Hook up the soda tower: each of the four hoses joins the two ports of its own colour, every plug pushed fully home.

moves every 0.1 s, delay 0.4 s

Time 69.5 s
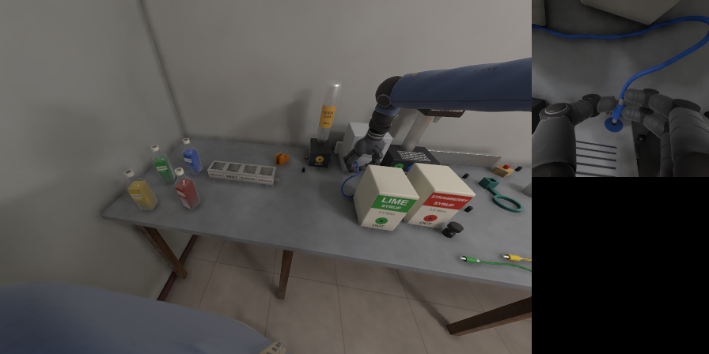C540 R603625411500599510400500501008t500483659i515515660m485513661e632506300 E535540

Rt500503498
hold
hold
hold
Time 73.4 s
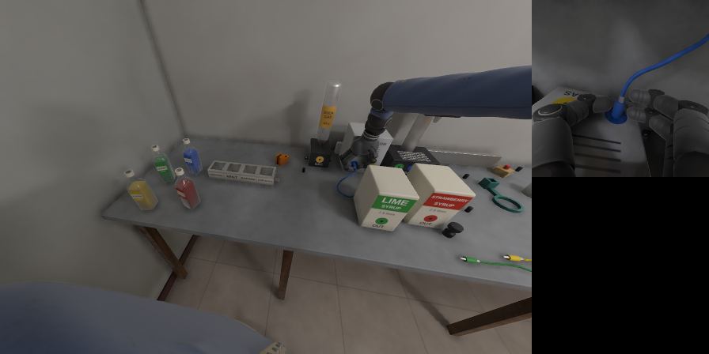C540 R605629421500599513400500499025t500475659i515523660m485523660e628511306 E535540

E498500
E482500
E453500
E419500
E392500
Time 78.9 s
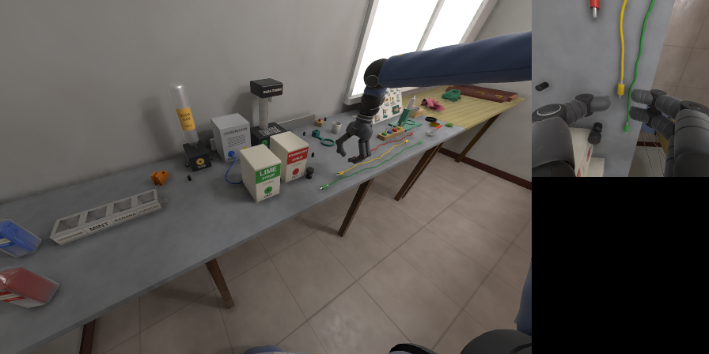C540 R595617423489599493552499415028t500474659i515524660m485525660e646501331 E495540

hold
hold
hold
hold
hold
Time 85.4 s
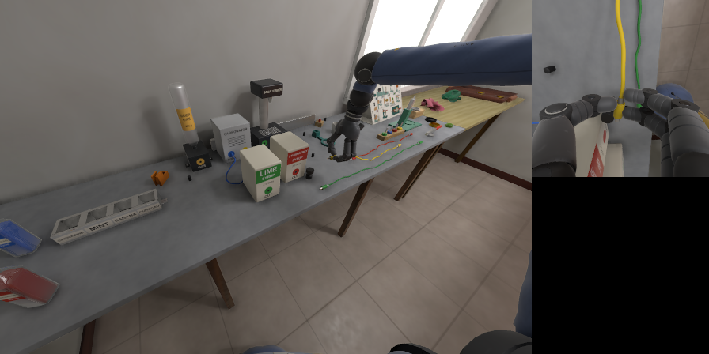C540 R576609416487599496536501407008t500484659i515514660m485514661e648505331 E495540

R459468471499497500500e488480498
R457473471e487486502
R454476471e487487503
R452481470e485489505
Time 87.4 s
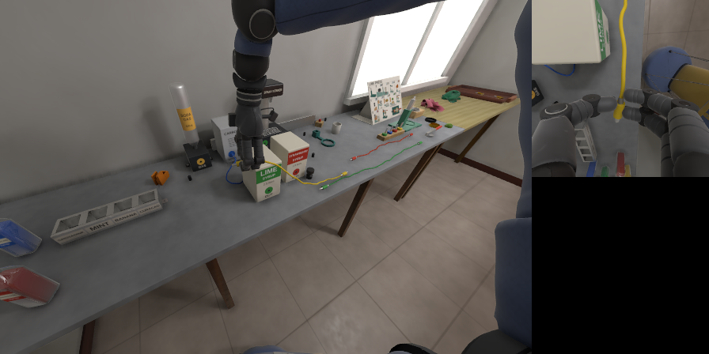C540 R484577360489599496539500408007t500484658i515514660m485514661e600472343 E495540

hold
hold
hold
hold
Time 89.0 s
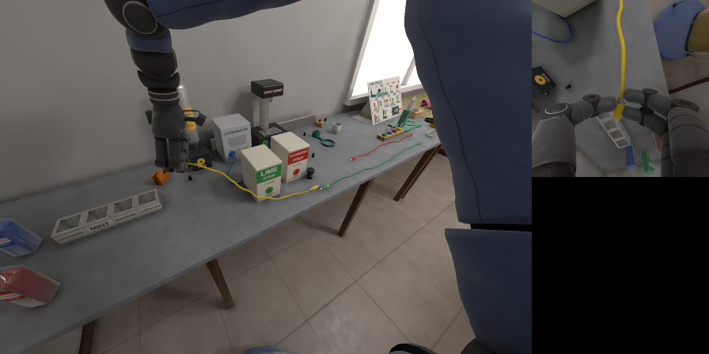C540 R437575355488599499504499400007t500484658i515514660m485514661e555470351 E495540

R486510540501519500500e479515507
R486512539501519500500e479517508
R488514540501520500500e479518508
R489516540501520500500
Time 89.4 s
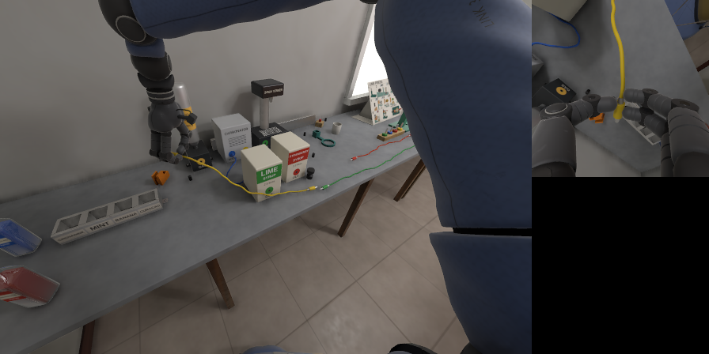C540 R427579374489599502473499404007t500484658i515513660m485514661e544475353 E495540

R490520541501519500500
R492526541501518500500
R496534539502516500500
R501541536502513500500
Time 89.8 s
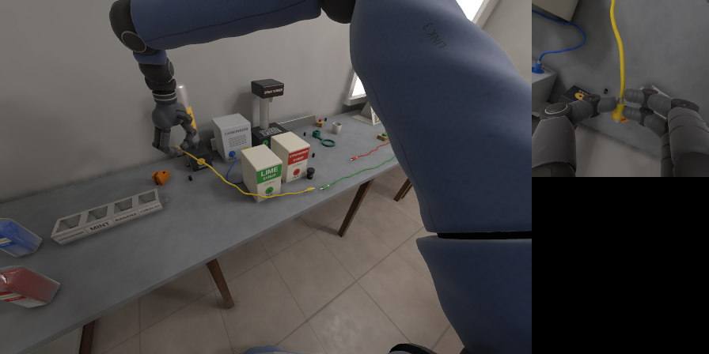C540 R421584390490599505447499415007t500484658i515513660m485514661e535481356 E495540

R507546528501510500500e494532513
R512550521501507500500
R513550515501505500500
R513547514501504500500
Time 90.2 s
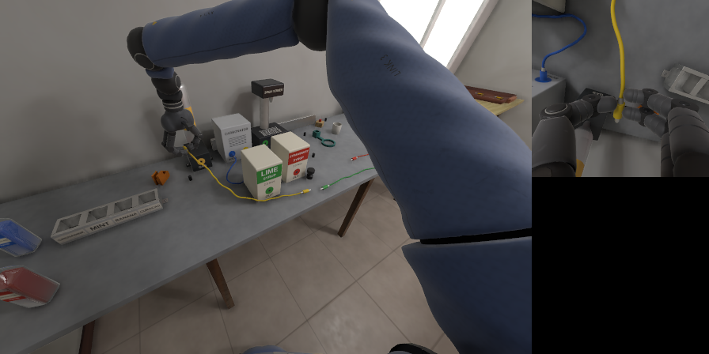C540 R419597407492599507428499431007t500484658i515513660m485514661e527492360 E495540

R509536512
R505523510501501500500
R501512508
R498506507
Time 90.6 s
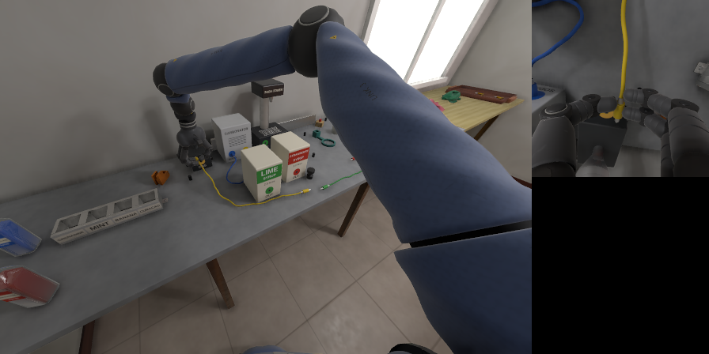C540 R423618416493599508421499438007t500484658i515513660m485514661e526505366 E495540

R497502504
hold
hold
hold
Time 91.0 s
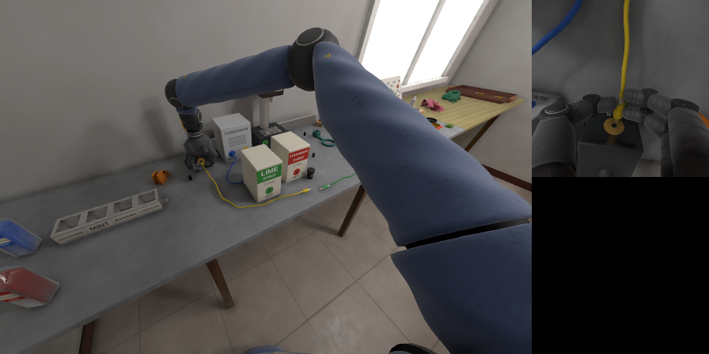C540 R425627421493599508420500440007t500484658i515513660m485514661e526512368 E495540

hold
R500499499
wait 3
R499499499501502501500
R499499500503503502500
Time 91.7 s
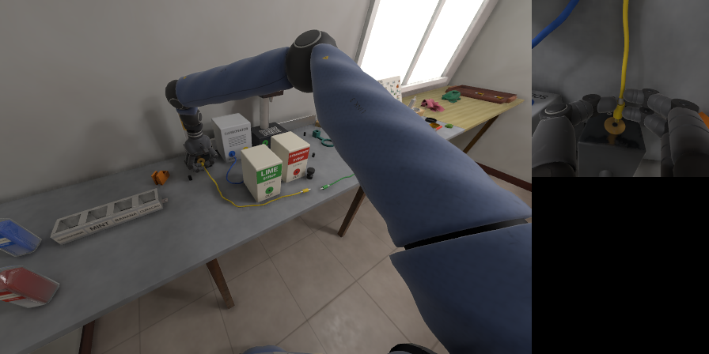C540 R424628422493599509420500440007t500484658i515513660m485514661e525513368 E495540

R499498501
R499498502
R498499502
R497499503
R497498503
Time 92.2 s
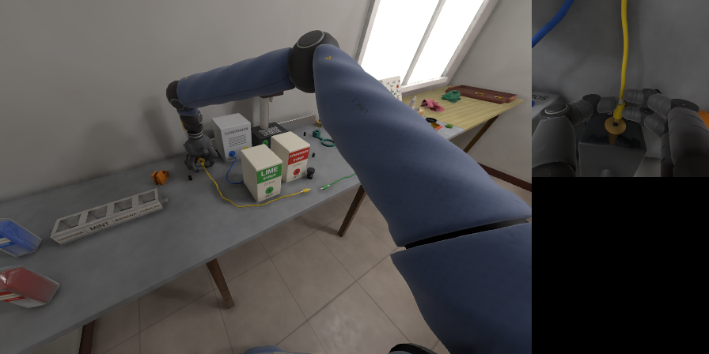C540 R424628422492599511419500442007t500484658i515513660m485514661e527514369 E495540

R497498502e493499498
R498499501e494501499
hold
hold
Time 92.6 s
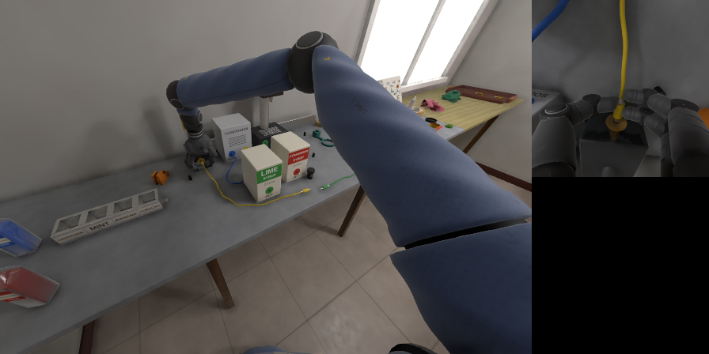C540 R423628424492599511419500442007t500484658i515513660m485514661e526514369 E495540

hold
Rt500507497i500495497m500493497
R500499499501501500500t500512494i500491495m500489495
Rt500516491i500487493m500486493
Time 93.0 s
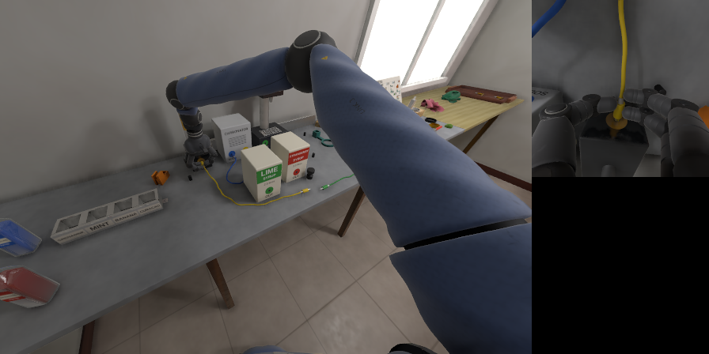C540 R423628424492599511419500442007t500484658i515513660m485514660e525514368 E495540

R499499499m500485492
R497500502m500486493
R495500505t500512493i500491495m500488494
R494499508t500514492i500490494m500486493
R494499508t500515490i500489493m500485492
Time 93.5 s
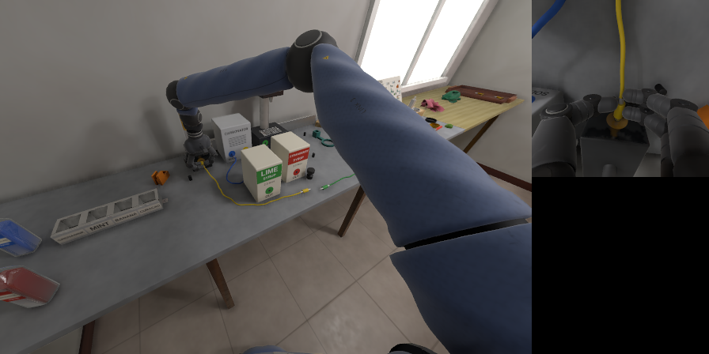C540 R423628424492599512418500442006t500485658i515512660m485514661e526513368 E495540

R495499506t500516490i500488493
hold
hold
R498499502t500514491i500490494m500487493
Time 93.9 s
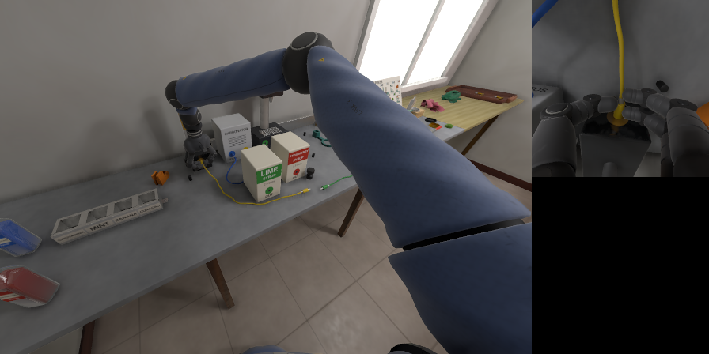C540 R422628426492599512418500443005t500485658i515512660m485514661e524514368 E495540

R499499500t500504496i500499497m500497496
R500499499t500492501i500510500m500508499
Rt500489501i500513500m500511500
Rt500488501i500512500m500512501
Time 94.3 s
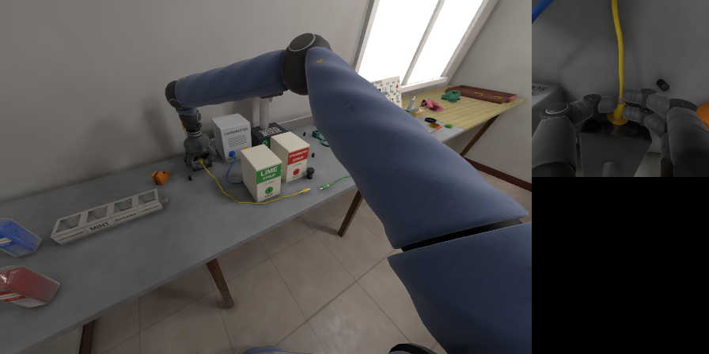C540 R421628427492599512418500442005t500485658i515512660m485513660e522515369 E495540

Rt500493500i500507500m500507501
Rt500498499i500502500m500502500
Rt500501500
hold
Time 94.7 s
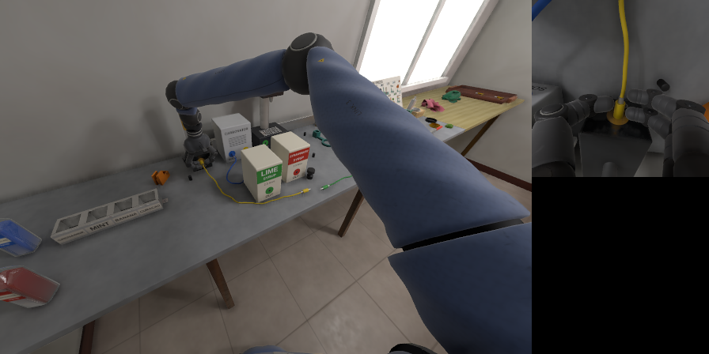C540 R422628427492599512418500442017t500479659i515519660m485519659e524515368 E495540

hold
R501495497
R502489495
R506479491
R510472486
R517464481e524474496
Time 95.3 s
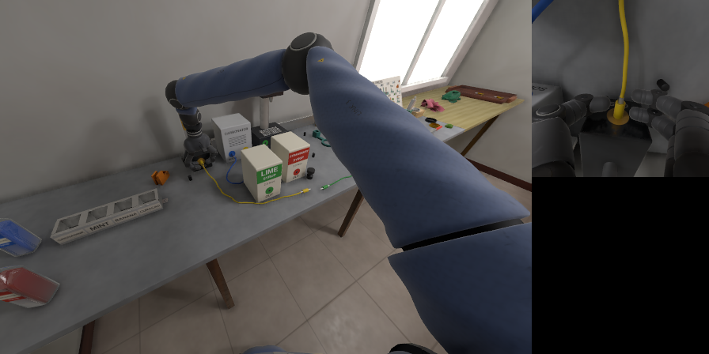C540 R422628426492599512418500442029t500474659i515525660m485525660e523514368 E495540

R524459477
R530458474
R533460474499500500500
R536463474499501500500
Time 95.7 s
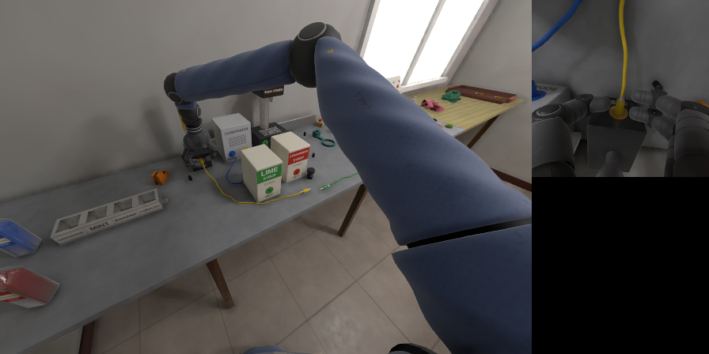C540 R424621423492599512418500442029t500474659i515525660m485525660e528509368 E495540

R537465474499503500500e540474490
R539467474499508499500e536465483
R540468474499512499500e534466482
R539473476498516499500e533475485
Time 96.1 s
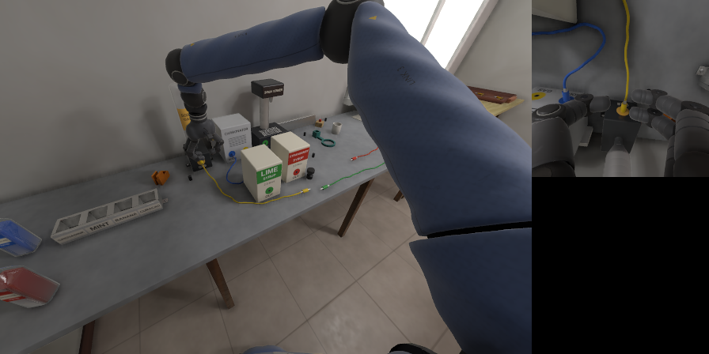C540 R436604413491599513418500442029t500474659i515525660m485525660e544497365 E495540

R538478480498518499500e529474482
R536483484498519499500e525477483
R534485485499520499500e524484486
R533488487499520499500e521482484
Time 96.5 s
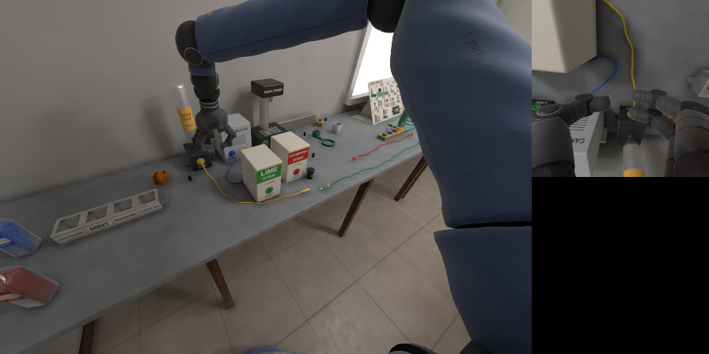C540 R452590403492599514413500451029t500474659i515525660m485525660e561483359 E495540

R534490488499519500500e521482483
R534491488499519500500e524488487
R535493489499519499500
R535494490499519499500e524496491
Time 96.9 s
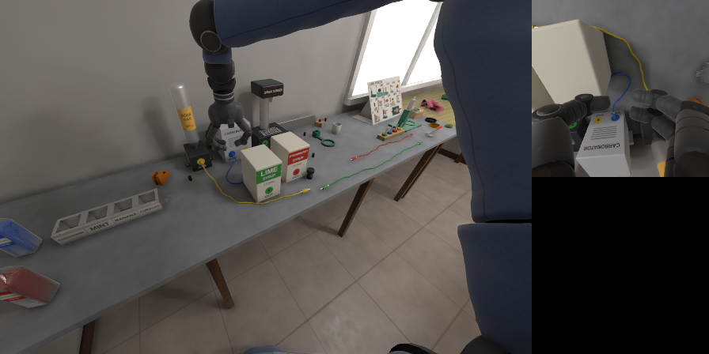C540 R468583396496599515403500477029t500474659i515525660m485525660e573473352 E495540

R535495491499519500500e521487483
R535496491499519500500e522488483
R535497491499519499500e524497489
R536499492499519499500e526504494
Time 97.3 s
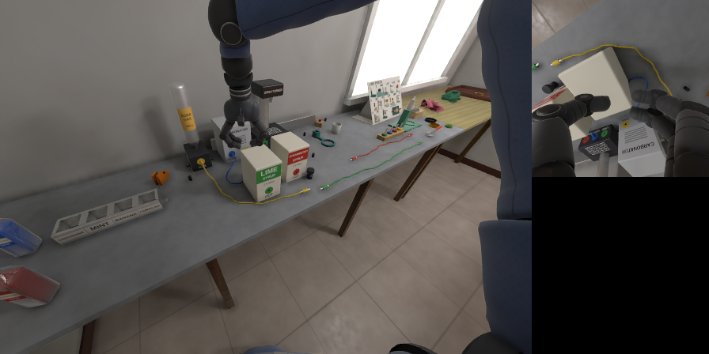C540 R483579391500599514400500505029t500474659i515525660m485525660e583468346 E495540

R536500494499519500500e526503493
R536501494500519500500e521493485
R536501494500519499500e519492483
R535503493499519499500e522500488
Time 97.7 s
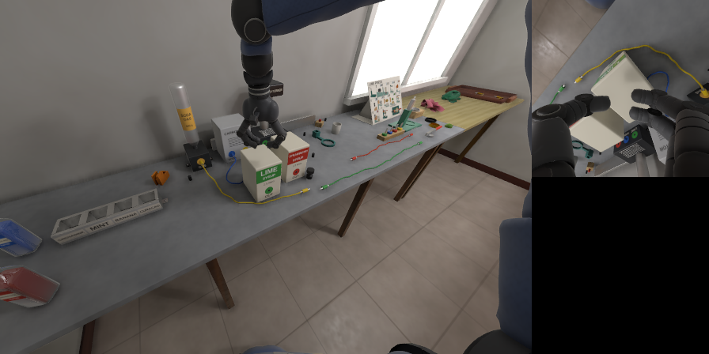C540 R498578388504599513405500532029t500474659i515525660m485525660e594463339 E495540

R535506495499519500500e526508494
R535511496500519500500e526512497
R534515497500519499500e525514499
R533522498500519499500e523519502
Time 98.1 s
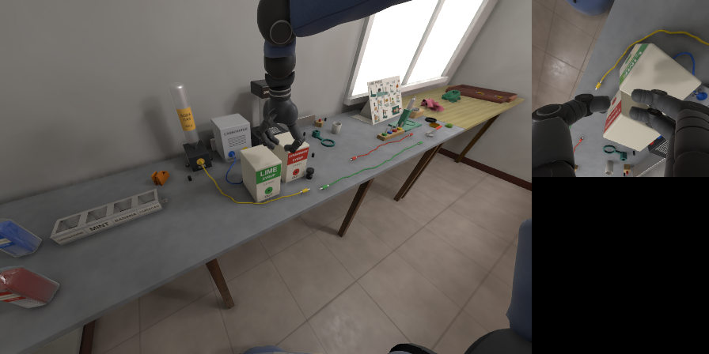C540 R514579385507599511418500557029t500474659i515525660m485525660e603462333 E495540

R531530499500519500500e523523505
R526540502500517500500e519527511
R520548505500513500500e512530517
R510553507500508499500e503531522
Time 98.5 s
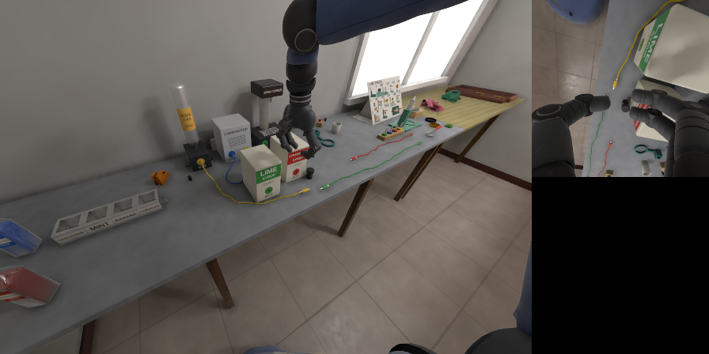C540 R527583384509599508434500576029t500474659i515525660m485525660e614466331 E495540

R503551508500505499500e499532524
R498541506e501533522
R497529504
R497514501
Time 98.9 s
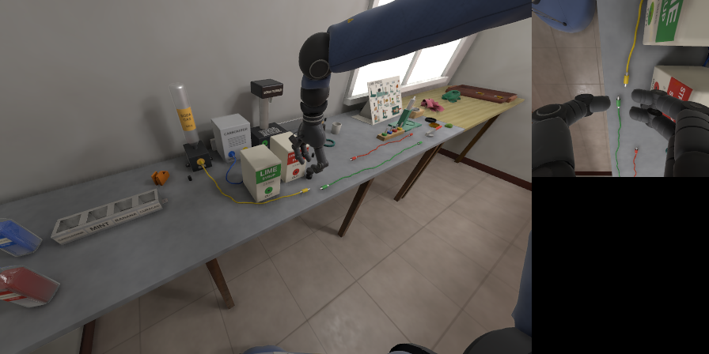C540 R541600385510599505458500591029t500474659i515525660m485525660e622476335 E495540

R498503499
hold
hold
hold
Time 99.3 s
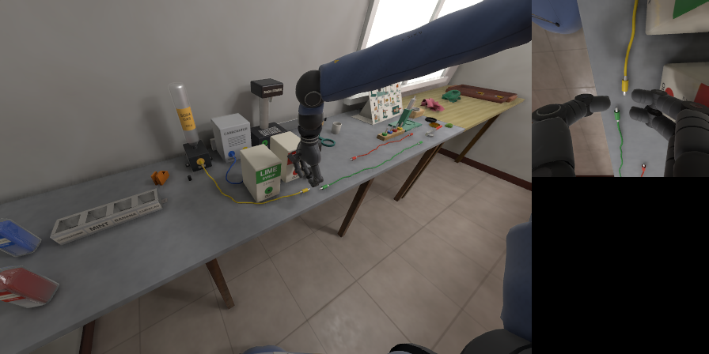C540 R542617388512599503462501593029t500474659i515525660m485525660e621488343 E495540

hold
R499499500
hold
hold
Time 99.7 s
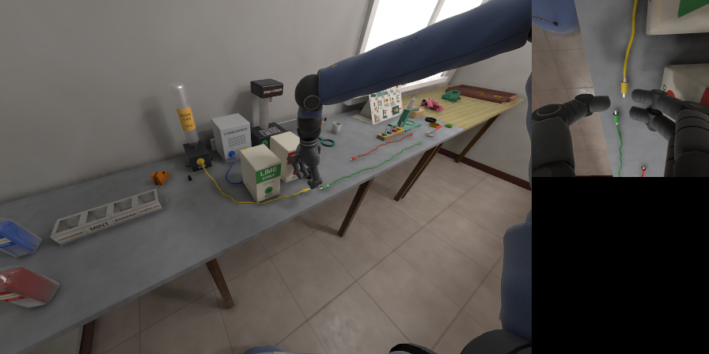C540 R541620388511599504462501592029t500474659i515525660m485525660e621489344 E495540

R499498499
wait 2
R497506499501499501500
R496515500
R496527500503498501500
R495534500504497501500e500520511
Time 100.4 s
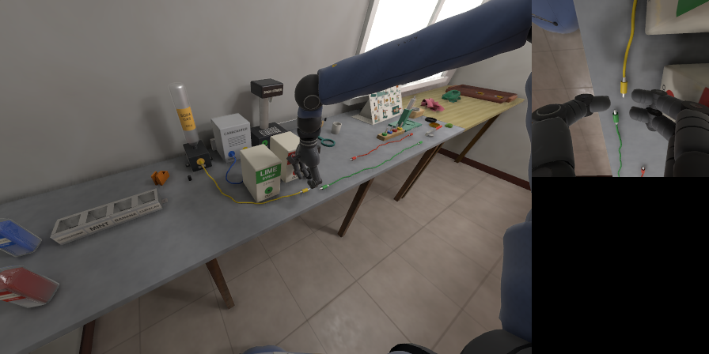C540 R541620388511599504462501592029t500474659i515525660m485525660e620489344 E495540

R496531499e500520511
R498523499e504524510
R499516499e508526508
R499511499e509523505
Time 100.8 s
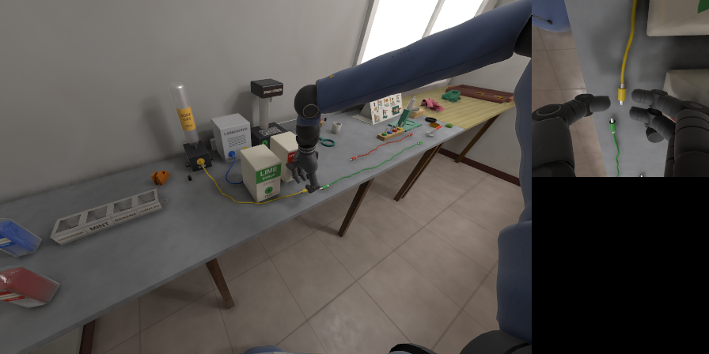C540 R540628389510599507460498592029t500474659i515525660m485525660e621493347 E495540

Re507514502
Ri500500501
hold
hold
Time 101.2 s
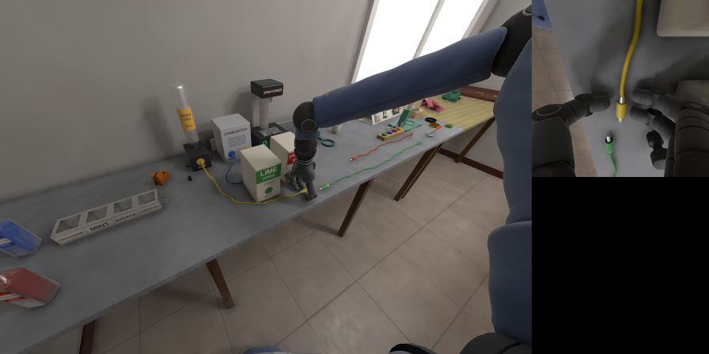C540 R539638389509599508459496591029t500474659i515525660m485525660e621502351 E495540

R499500500500499500500t500504500i500496501m500495500
R499500501
R499500501t500504500i500496501m500495500
Rt500503500i500496501m500495500
Ri500496501m500495500
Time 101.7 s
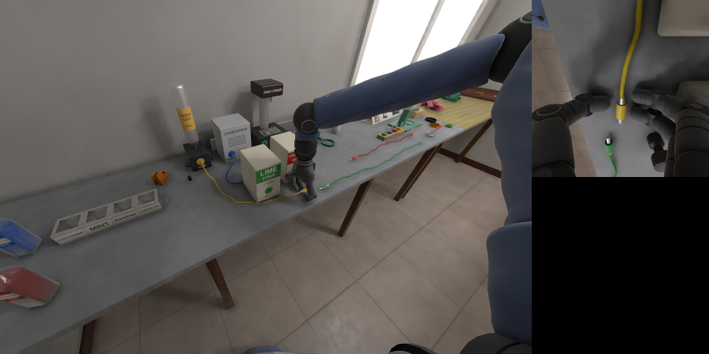C540 R539639389509599508459496591028t500474658i515525659m485525660e622505351 E495540

Rt500503500i500496501m500495500
Rt500503500i500496501m500495500
Rt500504500i500496501
Rt500499500i500496501m500501500
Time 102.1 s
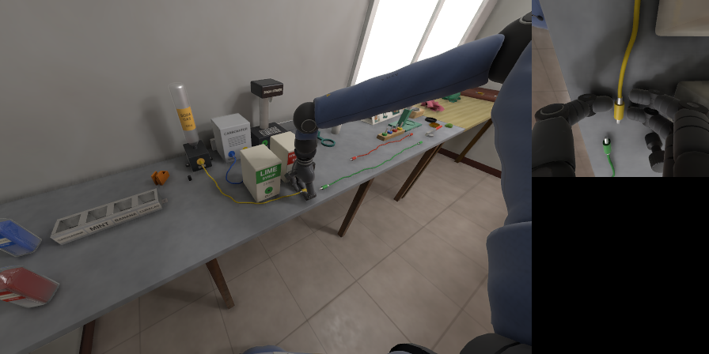C540 R539639390509599508458496591020t500478658i515521659m485519660e623505351 E495540

Ri500496501m500501500
Rt500504498i500498499m500495498
Rt500511494i500494496m500489495
Rt500516492i500490495m500486493
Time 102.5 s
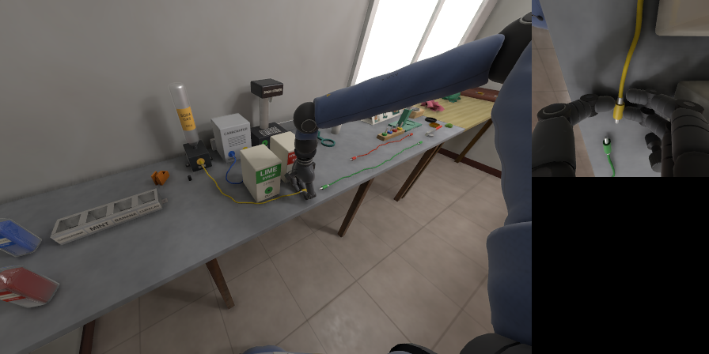C540 R539639390509599508458496591012t500481659i515517659m485515660e623505351 E495540

hold
Rt500512494i500492497m500488495
Rt500510495i500493497m500489495
Rt500507497i500496499m500491497
